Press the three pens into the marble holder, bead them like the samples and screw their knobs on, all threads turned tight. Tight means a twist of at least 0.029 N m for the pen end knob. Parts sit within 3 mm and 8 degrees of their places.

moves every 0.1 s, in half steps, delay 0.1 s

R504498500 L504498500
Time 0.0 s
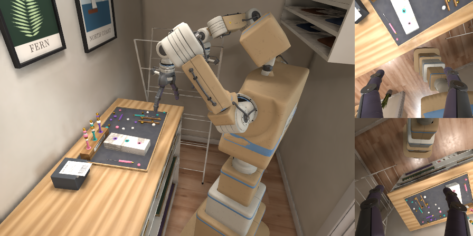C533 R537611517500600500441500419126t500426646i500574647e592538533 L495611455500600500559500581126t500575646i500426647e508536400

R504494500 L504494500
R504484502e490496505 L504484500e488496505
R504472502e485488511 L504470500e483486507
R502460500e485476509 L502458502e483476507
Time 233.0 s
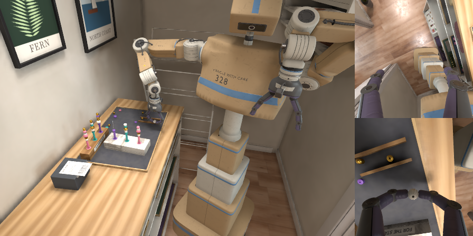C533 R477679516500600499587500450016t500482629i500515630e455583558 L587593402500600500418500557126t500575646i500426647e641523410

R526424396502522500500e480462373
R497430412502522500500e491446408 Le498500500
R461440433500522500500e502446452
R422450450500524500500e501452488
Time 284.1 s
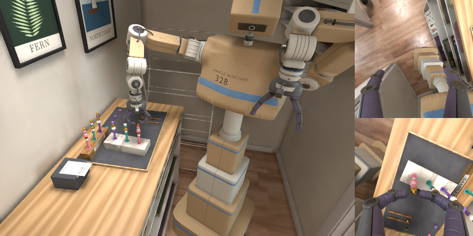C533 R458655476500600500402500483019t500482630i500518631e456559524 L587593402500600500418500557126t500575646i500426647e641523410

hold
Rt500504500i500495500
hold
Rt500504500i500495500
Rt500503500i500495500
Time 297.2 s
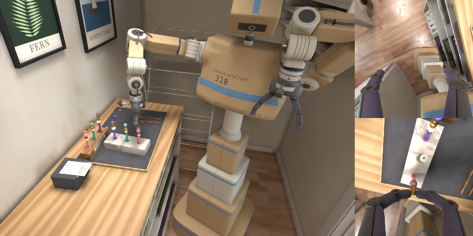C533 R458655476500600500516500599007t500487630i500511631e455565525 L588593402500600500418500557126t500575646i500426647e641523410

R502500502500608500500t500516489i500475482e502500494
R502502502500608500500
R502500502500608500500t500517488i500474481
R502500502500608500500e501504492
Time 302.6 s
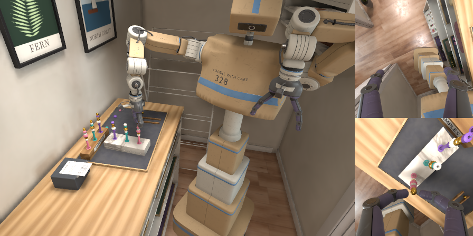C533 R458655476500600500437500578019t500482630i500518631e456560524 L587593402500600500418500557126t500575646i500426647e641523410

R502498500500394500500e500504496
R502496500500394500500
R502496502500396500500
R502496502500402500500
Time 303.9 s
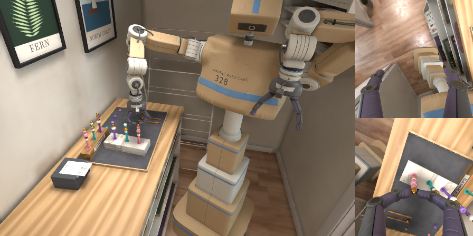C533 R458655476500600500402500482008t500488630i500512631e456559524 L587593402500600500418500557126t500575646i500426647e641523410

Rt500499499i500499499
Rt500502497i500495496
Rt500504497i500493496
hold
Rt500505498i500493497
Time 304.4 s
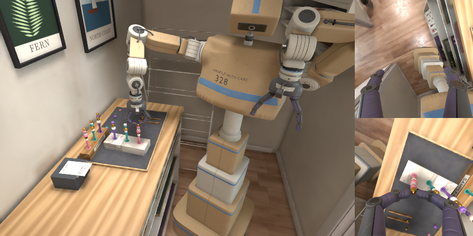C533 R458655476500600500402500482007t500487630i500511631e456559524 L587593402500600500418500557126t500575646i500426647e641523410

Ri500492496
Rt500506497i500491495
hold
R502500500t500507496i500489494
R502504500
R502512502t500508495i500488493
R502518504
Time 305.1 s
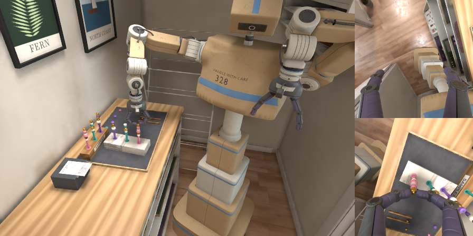C533 R458655476500600500402500482007t500488629i500511630e456559523 L588593402500600500418500557126t500575646i500426647e641523410

R502524504i500486493
R502524504
Rt500509497i500484494
R500514504
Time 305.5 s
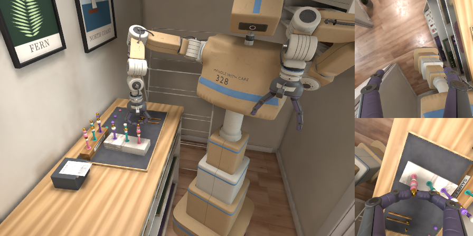C533 R458656476500600499402500482008t500488627i500512628e456560523 L588593402500600500418500557126t500575646i500426647e641523410

R500502504t500510497i500483494
R500496504500524500500i500482493
R502498504500566500500t500511495i500482491
R504500504500594500500
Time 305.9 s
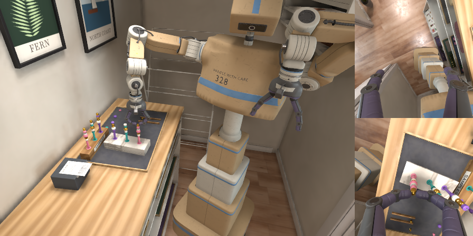C533 R458656476500600500400500505007t500487629i500511630e456560524 L587593401500600500418500557126t500575646i500426647e641523410

R504500504500604500500
R502500502500606500500
R502500502500608500500
R502500502500606500500e500508496
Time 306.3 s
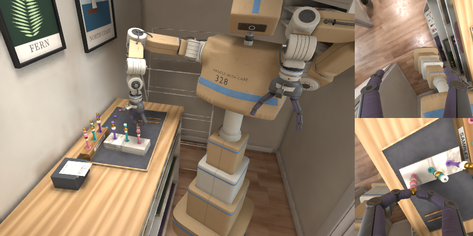C533 R458656476500600500433500574007t500488630i500511630e455564525 L587593402500600500418500557126t500575646i500426647e641523410

R502500502500608500500
R502500502500606500500
R502500502502606500500
R502500502502608500500e501506490
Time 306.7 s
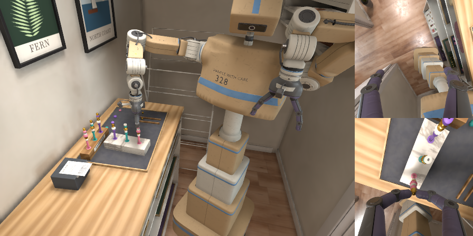C533 R458656476500600500507500600007t500488630i500511630e455566525 L587593402500600500418500557126t500575646i500426647e641523410

R502500502500606500500e503492492
R502500502500608500500
R502500502500608500500
R502500502500606500500e502502494
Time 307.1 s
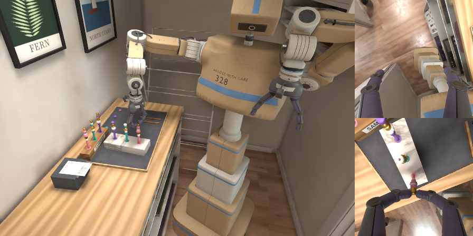C533 R458656476500600500577500564007t500488630i500511630e455566525 L587593401500600500418500557126t500575646i500426647e641523410

R502500502500604500500
R502500502500604500500e500506496
R502500502500606500500e502498494
R502500502500608500500
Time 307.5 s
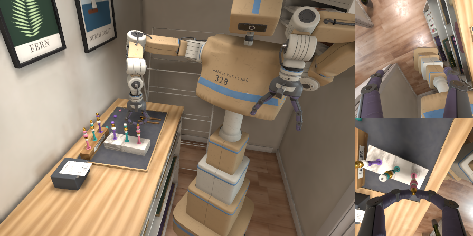C533 R458656476500600499600500501007t500488630i500511630e455566525 L587593401500600500418500557126t500575646i500426647e641523410

R502500504500606500500e502502494
R500500504500606500500
R502500502500604498500t500512493i500482489e502500494
R502500502500608498500
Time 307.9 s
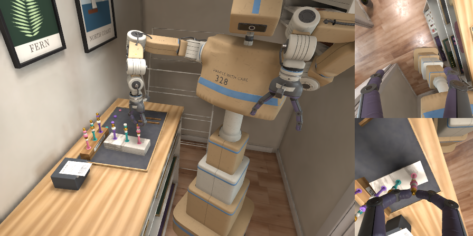C533 R458656476500600500563500422007t500488630i500511630e455565525 L587593401500600500418500557126t500575646i500426647e641523410

R502500502500606500500e500504496
R502500504500604500500i500481488e502502494
R502500502500604500500t500513492i500480487e502494496
R502500502500606500500
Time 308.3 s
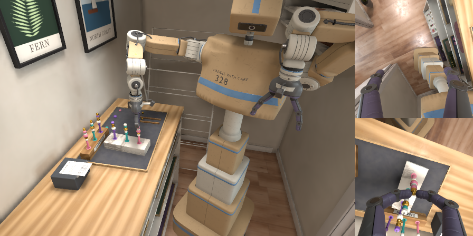C533 R458656476500600500489500401007t500488630i500511630e455565525 L587593402500600500418500557126t500575646i500426647e641523410

R502500502500608500500t500513491i500479486
R502500504500606500500
R502500502500604500500t500514491i500477485e500508496
R502500502500580500500
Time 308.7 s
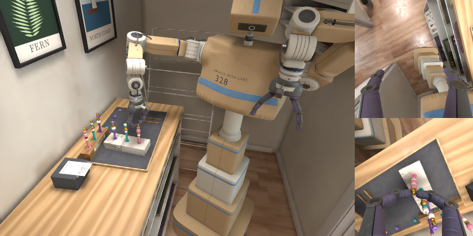C533 R458656476500600500420500439007t500488630i500511630e455567525 L587593402500600500418500557126t500575646i500426647e641523410

R502500502500540500500t500515490i500476483
hold
Rt500516489i500475482
hold
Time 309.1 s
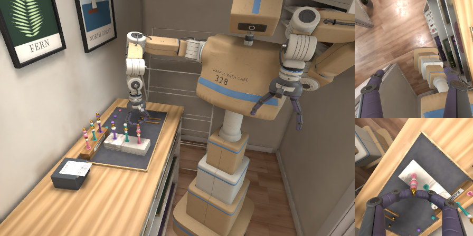C533 R458656476500600500411500455006t500488630i500511630e455567525 L587593402500600500418500557126t500575646i500426647e641523410

R502498502t500509495i500486492
R502496502t500499500i500499500
Rt500498500i500502500
R504496502t500496500i500504500
Rt500494500i500507500
Rt500496500
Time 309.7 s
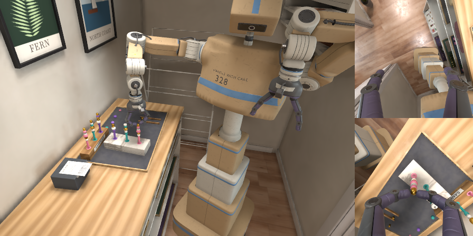C533 R458655476500600500411500454014t500484630i500514631e455567525 L587593402500600500418500557126t500575646i500426647e641523410

R502496502500476500500
R502496502500434500500i500501500
R502496500500406500500
R502498502500398500500e503488492
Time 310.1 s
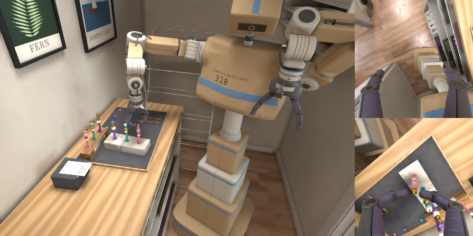C533 R458655476500600500438500422019t500482630i500518631e455566525 L587593402500600500418500557126t500575646i500426647e641523410

R502498502500396500500
R504496502498396500500
R502496502498398500500
R502498502500396500500e505486490
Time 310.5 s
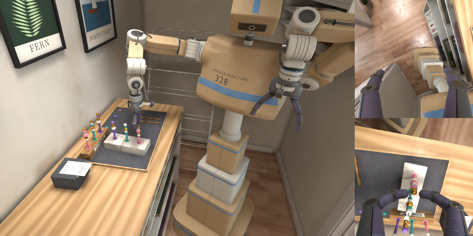C533 R458655476500600500512500401019t500482630i500518631e455564525 L587593402500600500418500557126t500575646i500426647e641523410

R502498502500396500500
R502496500500396500500
R502496502500396502500
R504496502500398502500e505486490
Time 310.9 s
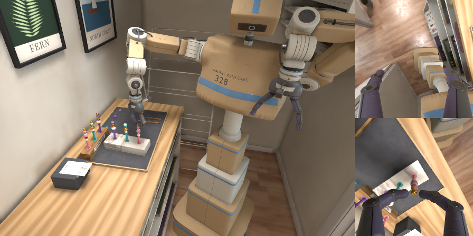C533 R458655476500600500579500439019t500482630i500518631e456562524 L587593401500600500418500557126t500575646i500426647e641523410

R504498502500396500500
R502496500500394500500e500500498
R502496502500398500500
R502498502500396500500
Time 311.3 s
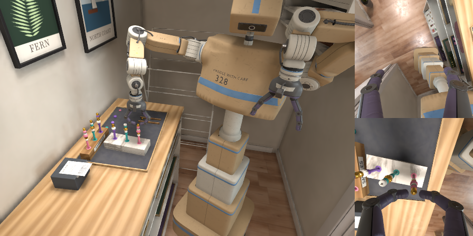C533 R458655476500600500599500513019t500482630i500518631e456560524 L587593402500600500418500557126t500575646i500426647e641523410

R502498502500396500500e500504496
R502498502500394500500
R502498502500394500500
R502496500498394500500e500504498
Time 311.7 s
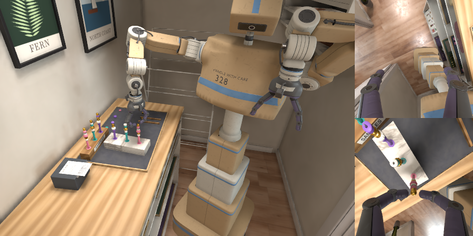C533 R458655476500600500560500580019t500482630i500518631e456560524 L587593402500600500418500557126t500575646i500426647e642523410

R504496502498398500500
R502496502500398502500
R502496500500394502500e502500494
R502498502500394500500
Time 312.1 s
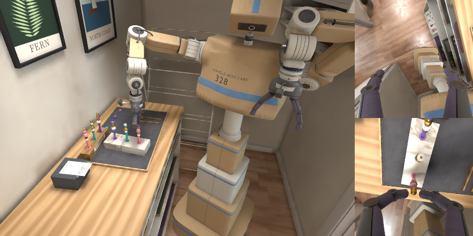C533 R458655476500600500486500599019t500482630i500518631e456560524 L587593402500600500418500557126t500575646i500426647e641523410

R502498502500396500500
R502496502500396500500e500502496
R504496502500394500500
R502498502500396500500
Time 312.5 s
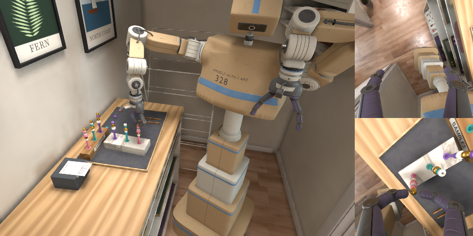C533 R458655476500600500420500559019t500482630i500518631e456560524 L587593402500600500418500557126t500575646i500426647e641523410

R502498502500398500500
R502496502500396500500
R502496502500420500500
R502496500500460500500
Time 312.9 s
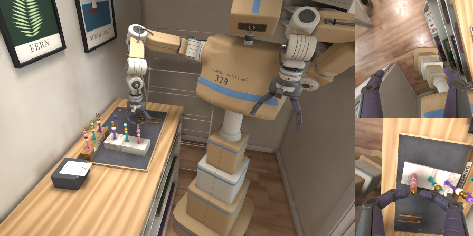C533 R458655476500600500400500492019t500482630i500518631e457558523 L587593402500600500418500557126t500575646i500426647e641523410

hold
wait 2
Rt500505500i500495500
hold
Rt500505500i500495500
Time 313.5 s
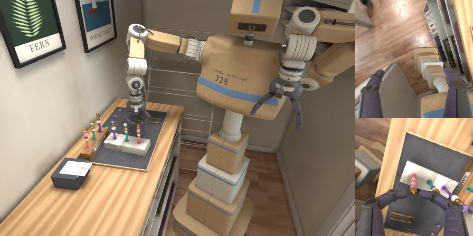C533 R458655476500600500401500488015t500484630i500516631e457558523 L587593402500600500418500557126t500575646i500426647e642523410

Rt500503500i500495500
Rt500503500i500495500
Rt500501500i500495500
Rt500503497i500493496
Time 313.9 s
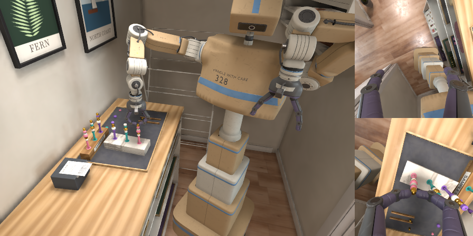C533 R458655476500600500401500488007t500487630i500511631e457558523 L587593402500600500418500557126t500575646i500426647e642523410

Rt500512491i500481486
Rt500520484i500471474
R504498502t500522482i500469470
Rt500523482i500467470
hold
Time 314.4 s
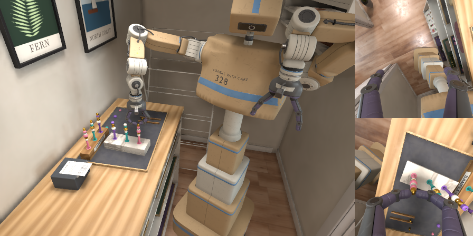C533 R458655476500600500401500488006t500488630i500511631e457558523 L587593402500600500418500557126t500575646i500426647e641523410

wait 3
R502500502
R502506502
R502512502
R502518504
R502526504
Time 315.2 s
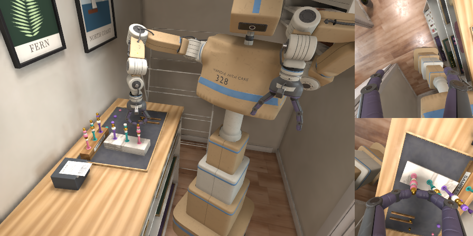C533 R458655476500600500401500488007t500488629i500512631e457559523 L588593402500600500418500557126t500575646i500426647e641523410

R500528504
R500528504
R500520504
R500506506t500522485i500465473
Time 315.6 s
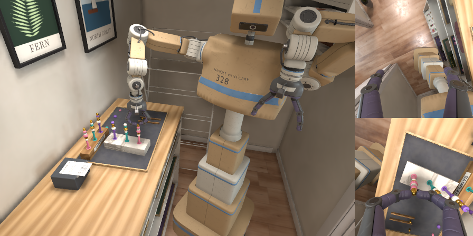C533 R458656476499600500401499488008t500488628i500512629e457559522 L588593401500600500418500557126t500575646i500426647e641523410

R500500504500524498500
R502500504500568500500
R504502504500598500500
R504502504500610500500t500523482i500466470
